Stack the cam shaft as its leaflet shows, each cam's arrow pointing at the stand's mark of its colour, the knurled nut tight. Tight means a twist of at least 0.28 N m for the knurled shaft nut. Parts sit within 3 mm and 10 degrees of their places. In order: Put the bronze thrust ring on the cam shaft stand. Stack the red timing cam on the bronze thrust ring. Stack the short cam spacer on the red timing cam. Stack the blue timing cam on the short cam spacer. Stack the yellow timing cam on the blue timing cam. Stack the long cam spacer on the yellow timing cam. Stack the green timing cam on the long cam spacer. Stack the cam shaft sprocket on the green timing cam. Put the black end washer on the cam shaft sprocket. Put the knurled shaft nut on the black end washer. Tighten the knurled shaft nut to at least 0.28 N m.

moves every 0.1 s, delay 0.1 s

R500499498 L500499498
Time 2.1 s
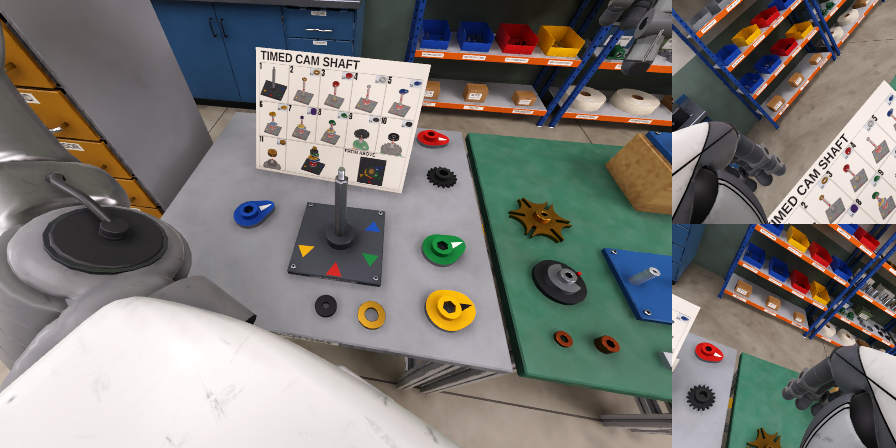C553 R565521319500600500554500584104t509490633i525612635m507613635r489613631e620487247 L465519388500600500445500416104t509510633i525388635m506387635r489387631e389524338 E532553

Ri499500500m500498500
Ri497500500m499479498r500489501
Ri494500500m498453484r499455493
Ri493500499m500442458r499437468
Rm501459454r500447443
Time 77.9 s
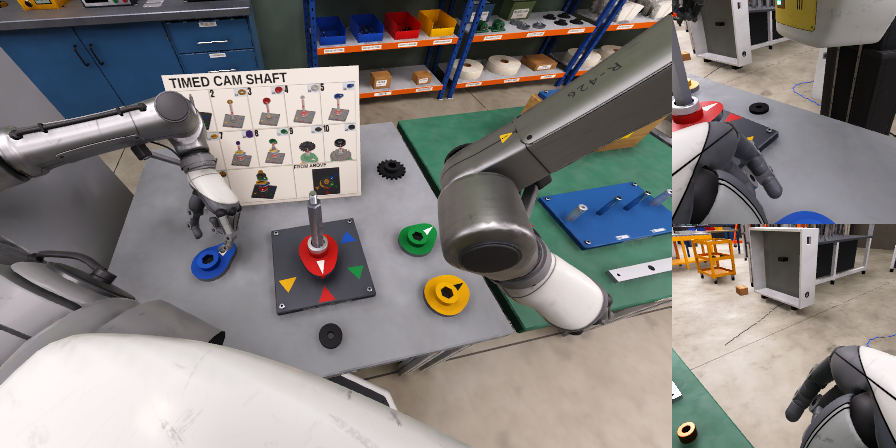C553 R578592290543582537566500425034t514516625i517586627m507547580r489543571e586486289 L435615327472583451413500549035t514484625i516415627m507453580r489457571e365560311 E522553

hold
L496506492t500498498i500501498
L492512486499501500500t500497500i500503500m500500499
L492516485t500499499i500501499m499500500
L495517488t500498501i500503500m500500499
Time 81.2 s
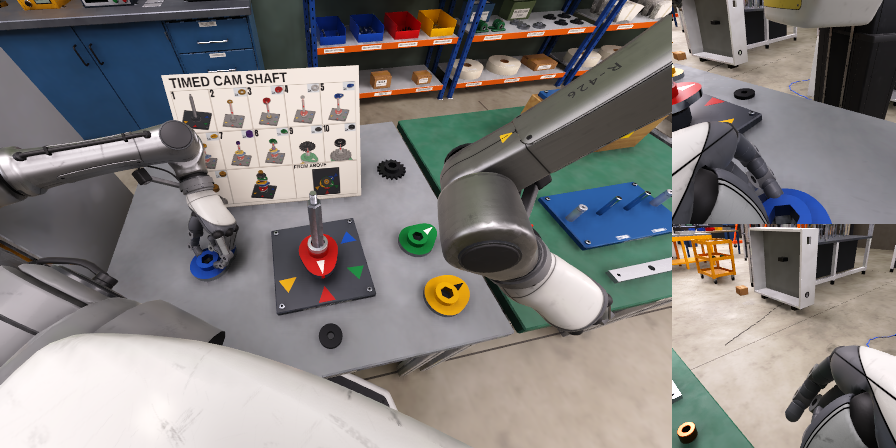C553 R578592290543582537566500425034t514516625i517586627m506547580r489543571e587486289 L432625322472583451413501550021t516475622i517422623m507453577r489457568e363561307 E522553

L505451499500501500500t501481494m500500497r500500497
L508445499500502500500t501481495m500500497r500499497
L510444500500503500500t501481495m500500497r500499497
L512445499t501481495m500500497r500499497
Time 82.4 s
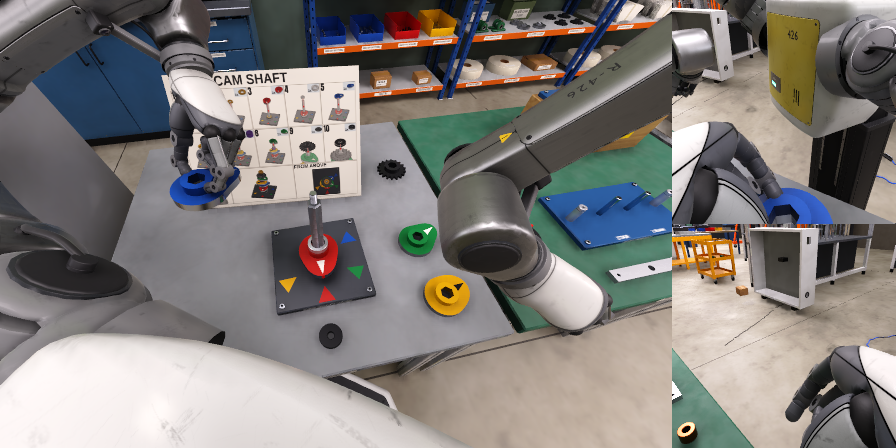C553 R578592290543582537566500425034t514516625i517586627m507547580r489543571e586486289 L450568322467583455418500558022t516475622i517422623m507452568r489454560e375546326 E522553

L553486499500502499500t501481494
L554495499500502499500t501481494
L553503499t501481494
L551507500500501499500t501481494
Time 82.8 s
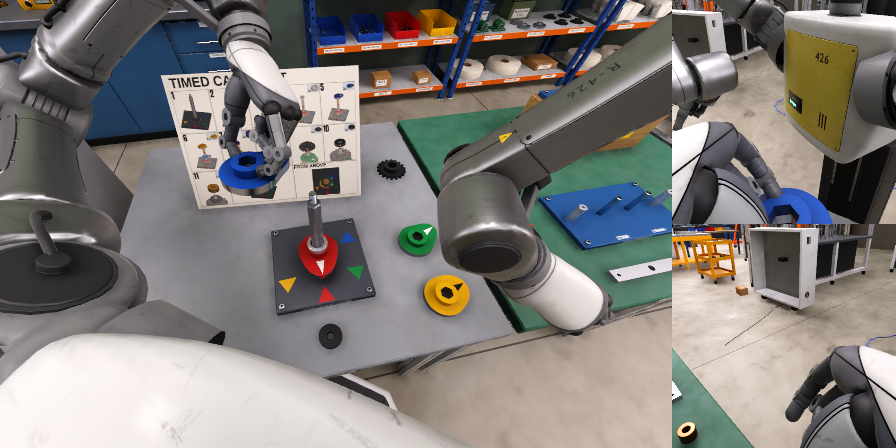C553 R578592289543582537566500425034t514516625i517586627m506547580r489543571e586486289 L473560322465583456421499561022t516475622i517422623m507452568r489454560e396553344 E522553

L540509499500501499500t501481494e537511519
L528507499t501481494e523508511
L513504499500500498500t501481495e509505504
L504501499t501481495
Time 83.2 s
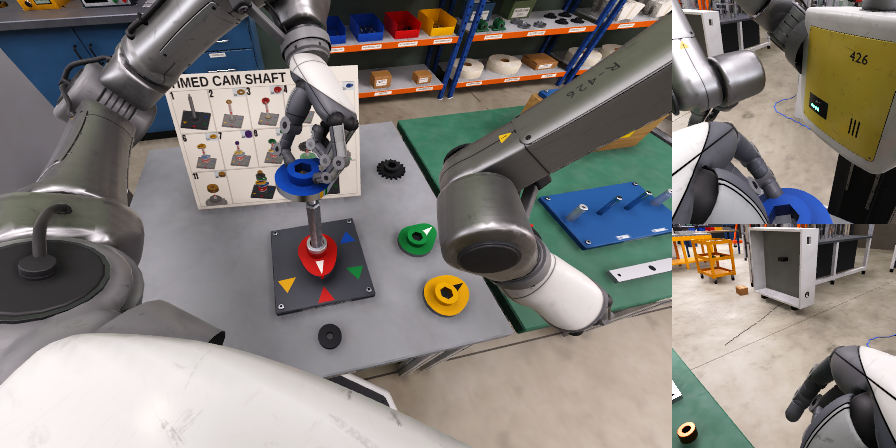C553 R577592289543582537566500425034t514516625i517586627m506547580r489543571e585486289 L490564321464582456422499563022t516475622i517422623m507452568r489454560e411557353 E522553

Lt500481494
L501498499t501481494
L501498499501499499500t500481494
L501503499503499497500t500481494
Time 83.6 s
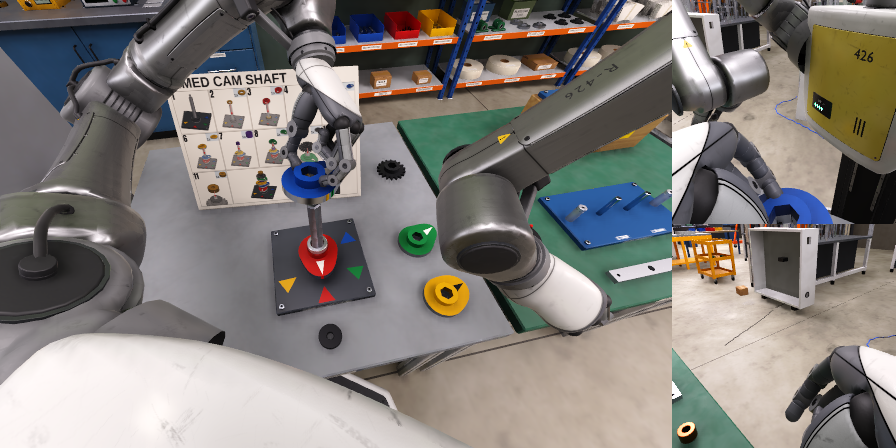C553 R577592289543582537566500425034t514516625i517586627m506547580r489543571e586486289 L491565321464582456422500563022t516475622i517422623m507452568r489454560e412558353 E522553

L501510500505499495500t500481494
L501517500504500496500t500481494
L501521499t500481494
L501518498t500481494
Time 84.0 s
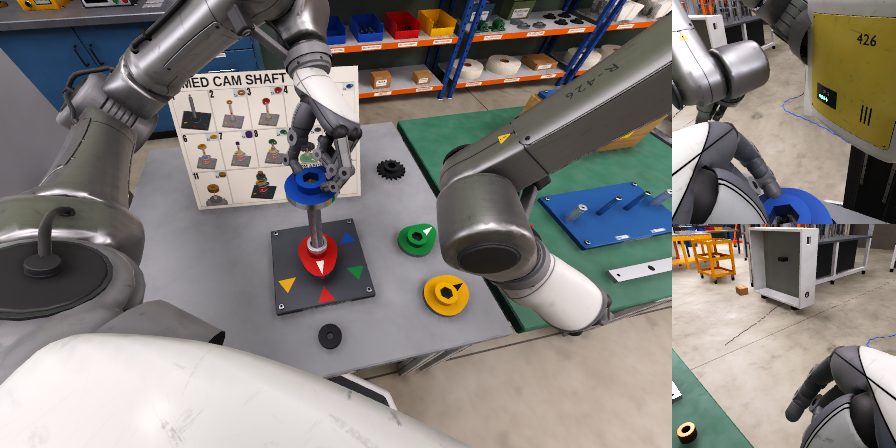C553 R577592289543582537566500425034t514516625i517586627m507547580r489543571e586486289 L491570322469586460422501562022t516475622i517422623m507452568r489454560e410560352 E522553

L501513498t500481494
L501510499t500481494
L500508499t500481494
L501504498t500481495
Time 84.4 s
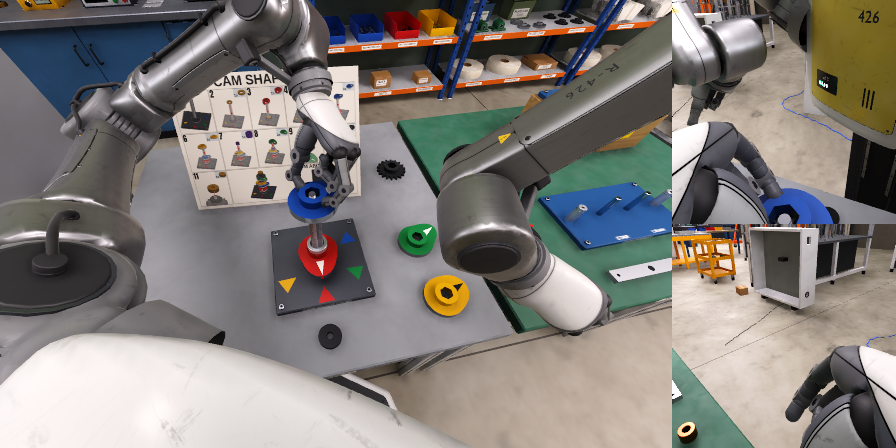C553 R578592289543582537566500425034t514516625i517586627m507547580r489543571e586486289 L491577322469586460422501562022t516475622i517422623m507452568r489454560e409564350 E522553

Lt500481495
Lt500481495
Lt500481494
L501499499t500481494
L501507499t500481494
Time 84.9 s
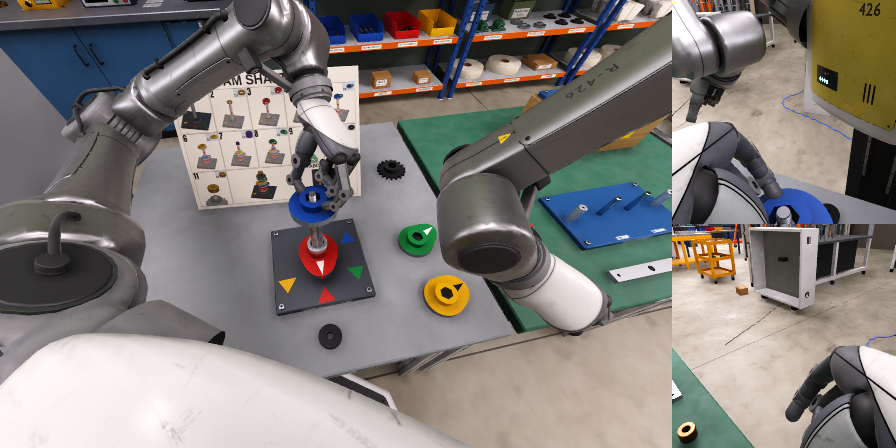C553 R578592289543582537566500425034t514516625i517586627m506547580r489543571e586486289 L491579322469586460422501562022t515475622i517422623m507452568r489454560e409565350 E522553

L500518498t500481494
L500530498t500481495
L500538499t500481495
L500541499t500481495
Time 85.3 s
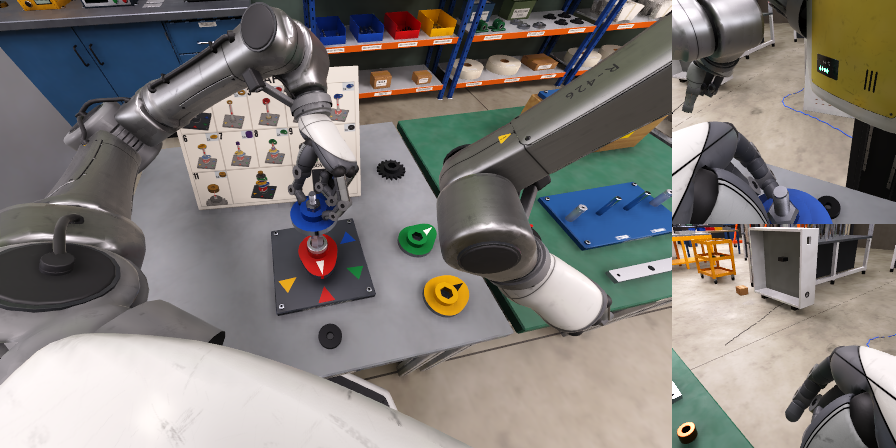C553 R577592289542582537566500425034t514516625i517586627m507547580r489543571e586486289 L491586322469586460422501562022t516475622i517422623m507452568r489454560e407570348 E522553

L500538498t500481494
L500528498t500481494
L500517498t500481494
L501507498t500481494
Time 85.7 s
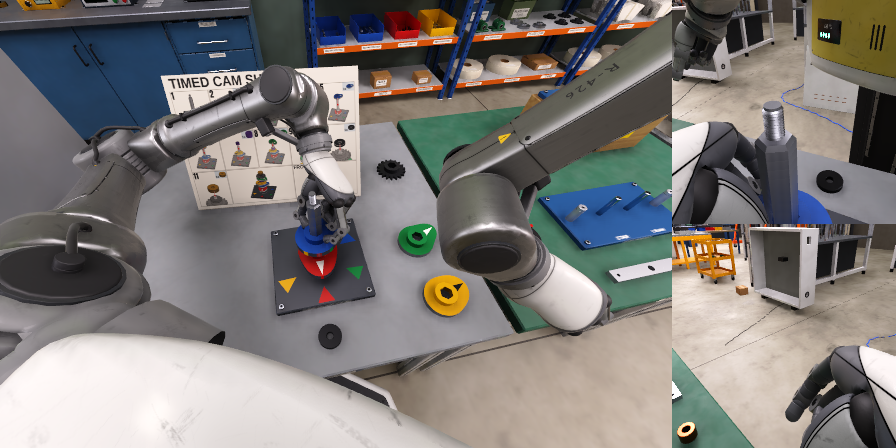C553 R577592289542582537566500425034t514516625i517586627m507547580r489543571e586486289 L491603322469586459422502562022t516475622i517422623m507452568r489454560e406579345 E522553

Lt500481494
Lt500481495
Lt500481495
Rt500501499i499498498 L500499499t500485496i502514495
Rt500502500i500497499 Lt500495499i501505499
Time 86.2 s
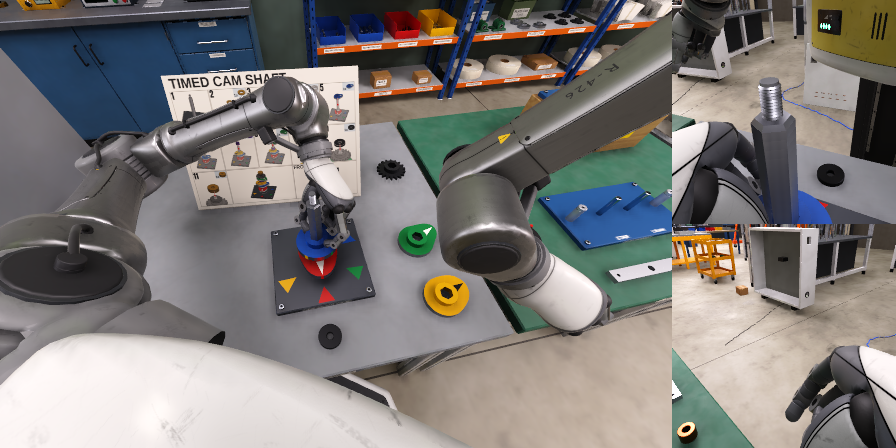C553 R577592289543582537566500425034t514516625i517586627m507547580r489543571e586486289 L491605322469586460422501562022t516475622i517422623m507452568r489454560e406581344 E522553

Rt500506500i500493499m500500498r500500498 L501497500t500501500i500500501
Rt500500501i500499500m500500501r499500500 L506494506i500499500
Rt500502500i501497499m500500499r500500499 L512490514t500501500
Rt500505499i501495498m500500497r500500497 L515487520501499500500i500500499
Rt500499499i500503500m500500501r500500501 L514485521501497500500t499504500i499497500m500501503r500501503
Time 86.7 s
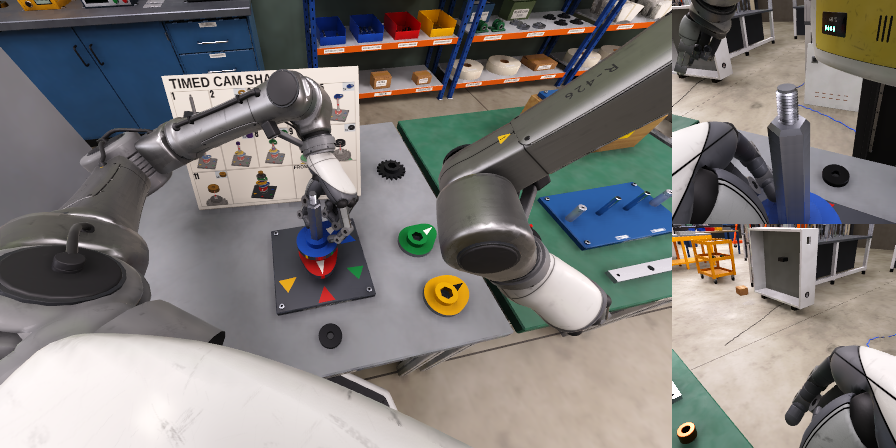C553 R578592290543582537566500425029t514519625i516581625m506547580r489543571e586486289 L494603325469586460422501562024t515476622i517421623m507452568r489454560e409580346 E522553

Ri499505500m500500502 L508482521502493499500t498507503i499493504m500501506r500501506
R499500498 L500480521502489499500i500495504m500500506r500501506
R491504500500501500500 L492479518503485498500t499504502i500497502m500500507r500501506
R482509503500503500500 L487479515504482498500m500500506r500501505
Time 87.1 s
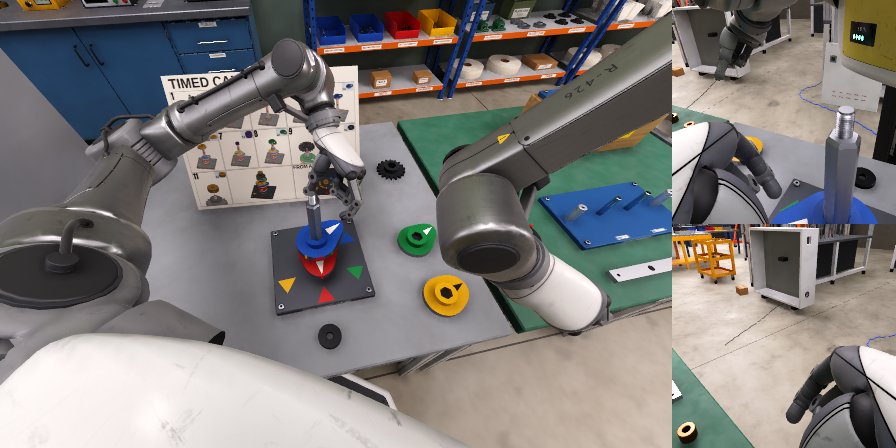C553 R577592289543582537566500425030t514519624i516583625m507547580r489543571e585486289 L497597333473587459418501557031t514481624i516415626m507453572r489455564e410575348 E522553

R471514507500505500500 L484480513504482499500r500501504
R464519509500506500500 L483481512504482499500m500500502
R461523509500507501500 L483481512504482499500m500500501
R462526508500507501500 L483480511504482499500r500500501
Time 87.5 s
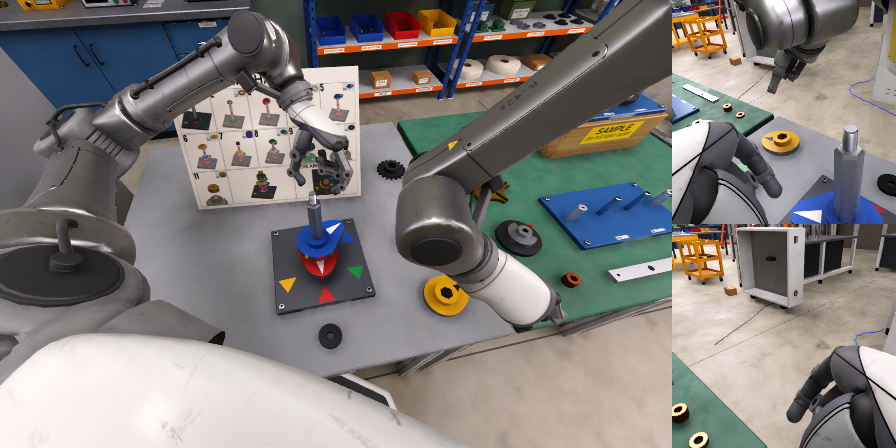C553 R567598293545582534561500421032t514518624i516584625m507547580r489543572e576493298 L492588341487590458405501531034t514484625i516414626m507453579r489456570e397568343 E522553

R466529507500506501500 L483480509504482499500
R472532506501506501500 L483481509504482500500
R481527504501505501500e481526512 L483481509504482500500
R490520502500503501500 L482481509504482501500
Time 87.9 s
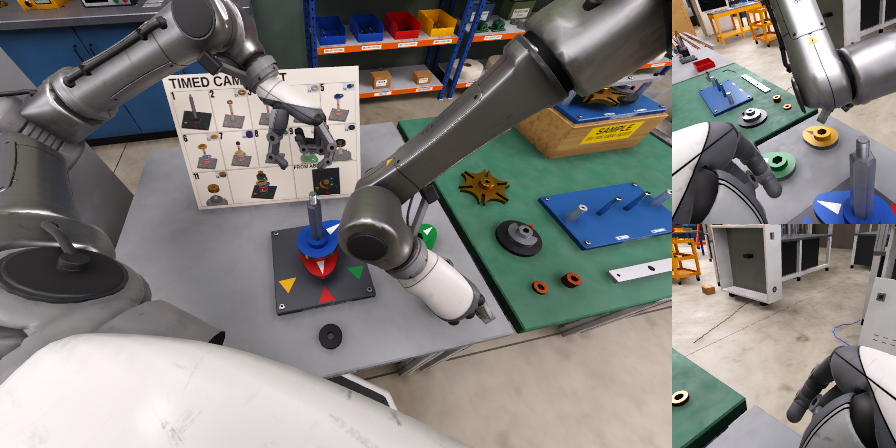C553 R552610296549582530552500415032t514518624i516584625m507547580r489543572e565507306 L485580346499592462400501505034t514484625i516414626m507453580r489456571e385559335 E522553

R496510500 L482481508504482501500
L482481509504482501500
L481482509504482501500e480464471
L481482508504482501500e482459468
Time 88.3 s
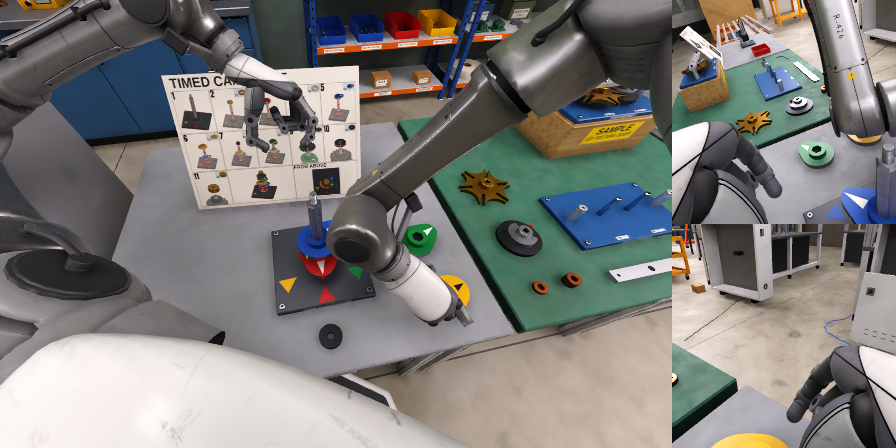C553 R550616297549583528550500413032t514518624i516584625m507547580r489543572e561512309 L478573351507595468402500479034t514484625i516414626m507453580r489456571e374547325 E522553

L481482508504481502500e485458467
L480482508503482502500e490450464
R501500499 L481484508503483502500e499433459
L483486508503484502500e510425458
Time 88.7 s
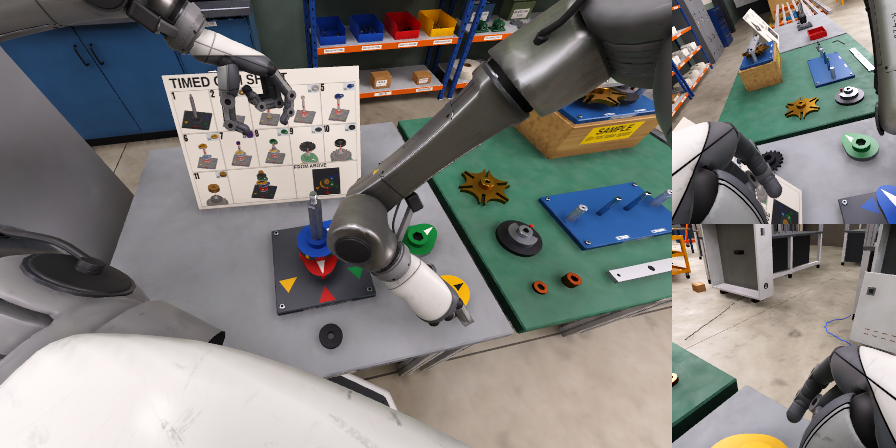C553 R550615297549583528550500413032t514518624i516584625m507547580r489543572e562511309 L470566356513596476411500454034t514484625i516414626m507453580r489456571e367527310 E522553

L486489506503487502500e513443467
L491494504502491502500e510468481
L495497502
hold
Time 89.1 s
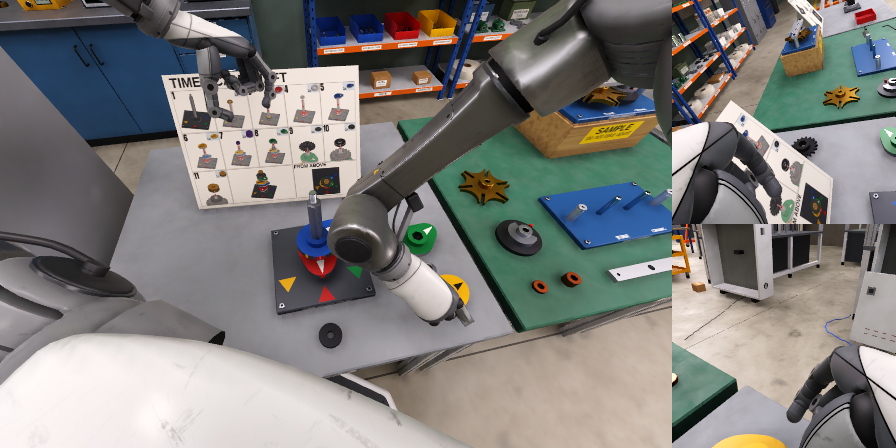C553 R550615297549583528550500413032t514518624i516584625m507547580r489543572e561511309 L464561360514597482422500438034t514484625i516414626m507453580r489456571e371502296 E522553

hold
hold
hold
hold
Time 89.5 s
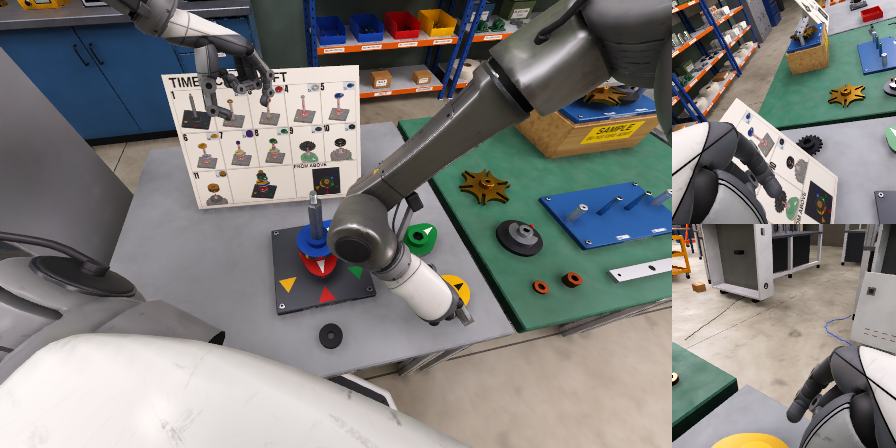C553 R550615297549583528550500413032t514518624i516584625m507547580r489543572e562511308 L464561360514597482422500437034t514484625i516414626m507453580r489456571e371501295 E522553

hold
L500499498
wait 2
R508506504
R514512508e515515504
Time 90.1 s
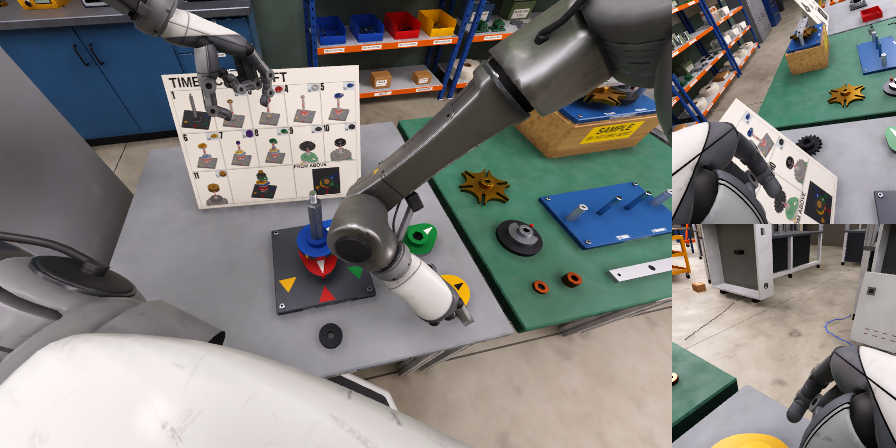C553 R550615297549583528550500414032t514518624i516584625m507547580r489543572e562511309 L464561360514597482422500437034t514484625i516414626m507453580r489456571e371501295 E522553

R516517508e522524506
R513518507e522528506
R507516503e515526505
R502513500e508521504
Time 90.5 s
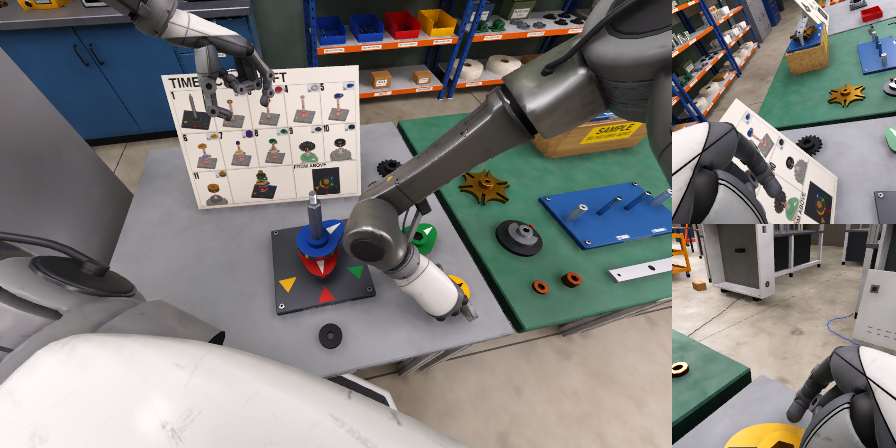C553 R556623301549583528550500413032t514518624i516584625m507547580r489543572e569520310 L463561360514597482422500437034t514484625i516414626m507453580r489456571e371501295 E522553

R500507499e503512502
hold
hold
Rt500499500
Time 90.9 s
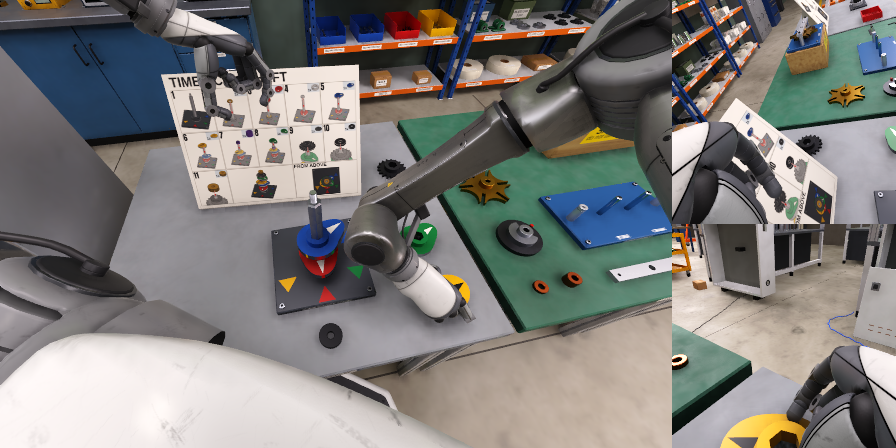C553 R556625301549583528550500413031t514518624i516584625m507547580r489543572e572525311 L463561360514597482422500437034t514484625i516414626m507453580r489456571e371501295 E522553

Rt500501499i500498499
Rt501504499i501495499
R501501498t501504499i501495499
Ri501496500
Rt500502499i500495500
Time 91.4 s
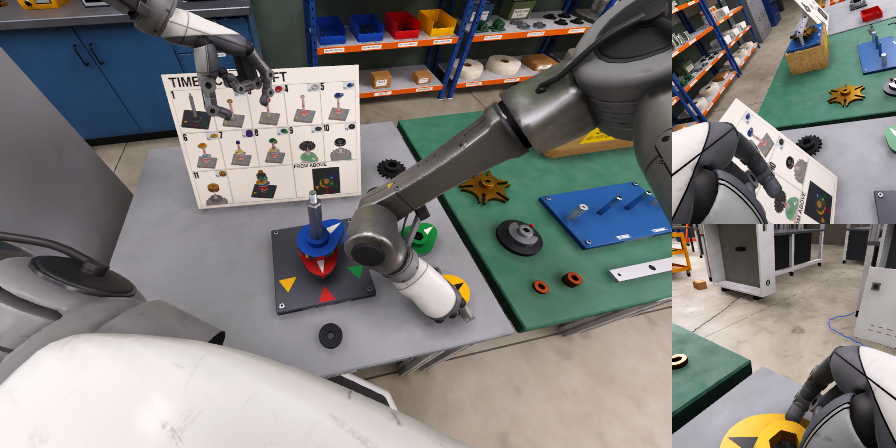C553 R556626301549583528550500413026t515521622i517580624m507547580r489543572e572525311 L463561360514597482422500437034t514484625i516414626m507453580r489456571e371501295 E522553

R500501499t500498501i500499500
Rt500506499i501492497m500500498r500500498
Rt500514498i502485495m500500496r500500497
Rt501519496i503480492r500500497 L500499498
Rt501518496m500500497r500500497
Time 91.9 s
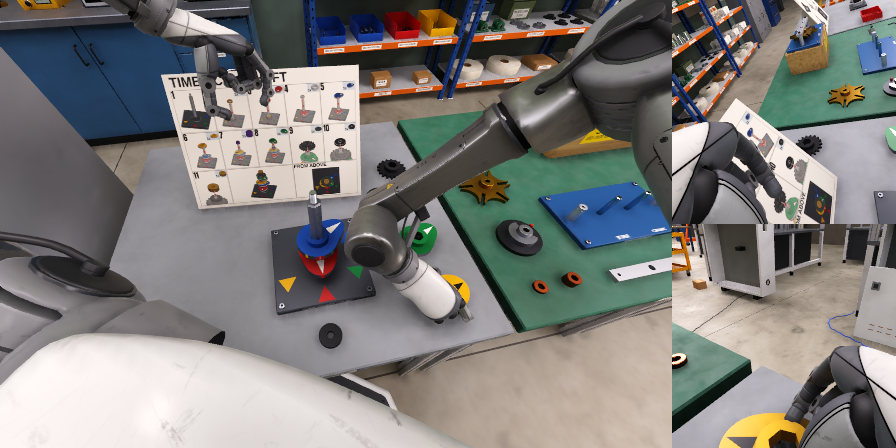C553 R556626301549583528550500413023t515523622i517577623m507547578r489543570e572525311 L463561360514597482422500437034t514484625i516414626m507453580r489456571e371501295 E522553

R500500499500501499500t501520495i504478492m500500497r500500497
Rt501520495m500500497r500500497
R500499499500500500500t501520495m500500497r500501497
R501494499t501520495m500500497r500501497
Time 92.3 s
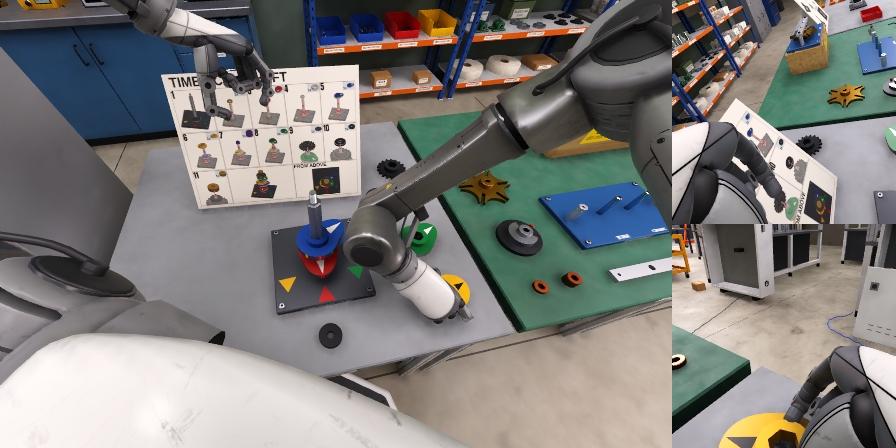C553 R556626301549582528550500413022t515524622i518577623m507547574r489543566e571525311 L463561359514597482422500437034t514484625i516414626m507453580r489456571e371501295 E522553

R500488499500501500500t501520495m500500497r500501497
R499478500500505500500t501520495m500500497r500501497
R497470500500510500500t501521494m500500497
R496469501500514500500t502521494m500501498r500501498
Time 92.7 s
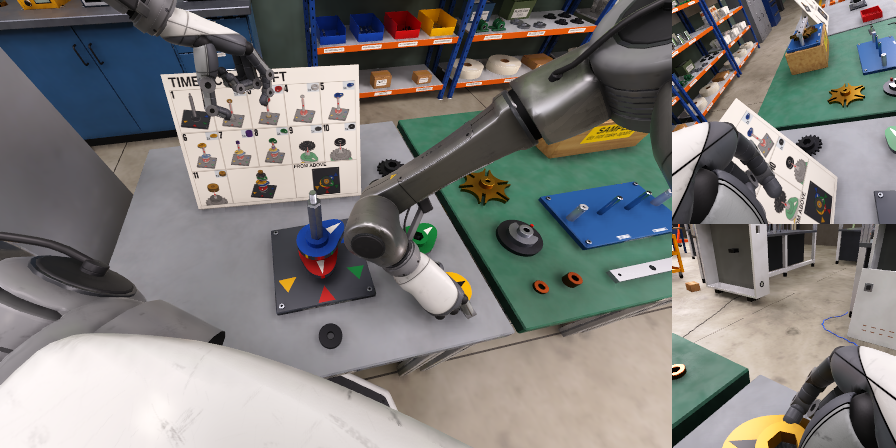C553 R556622301550583527547500412022t515523622i518576623m507547570r489545562e573522310 L463561359514597482422500437034t514484625i516414626m507453580r489456571e371501295 E522553

R495474502500517500500t502521494m500501498r500501499
R494479503500519499500t502521494i503480492r500501499
R494481503500520499500t502521494
R494481503500520500500t502521494
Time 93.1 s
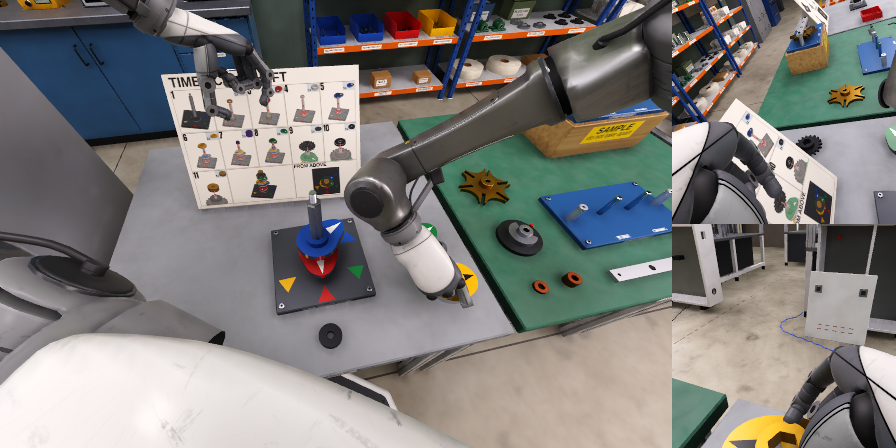C553 R553610302555582512522500402023t515523622i517576623m507548568r489546560e578517308 L463561359514597482422500437034t514484625i516414626m507453580r489456571e371501295 E522553

R493482503501519500500t502521494
R493483503501519500500t502521494
R493483504500519500500t502521494
R493483504500519500500t502521494
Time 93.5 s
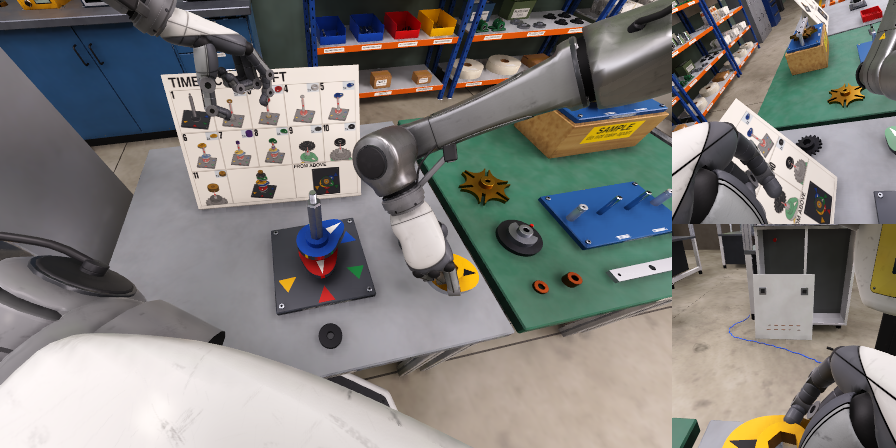C553 R550603303557582496493500400023t515523622i517576623m507548568r489546560e583515306 L463561359514597482422500437034t514484625i516414626m507453580r489456571e371501295 E522553

R493483504500519500500t502521494
R492484504500520500500t502521494
R492485503500518500500t502521494
R495490502500511500500t502521494
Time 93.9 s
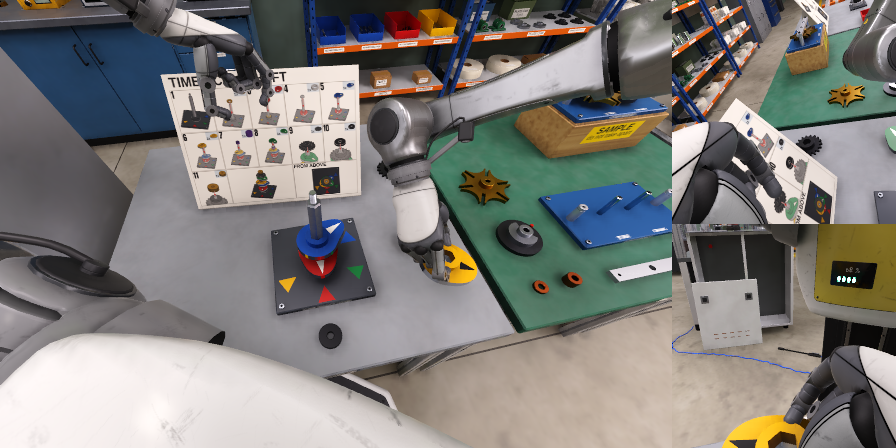C553 R547597305553582480465500406023t515523622i517576623m507548568r489546560e587514304 L463561359514597482422500437034t514484625i516414626m507453580r489456571e371501294 E522553

Rt502521494
Rt502521494
Rt502521494
Rt502521494
Rt502521494
